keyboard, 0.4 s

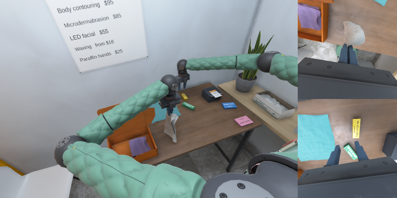R 196 715 971, 0 100 0, 91 0 41, 42. L 54 602 581, 0 100 0, 95 0 30, 3. Base. Camera 856, -7 64 77, 99 12 0

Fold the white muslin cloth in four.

R> a1 r1 s1 L> a53 r1 s15 x3
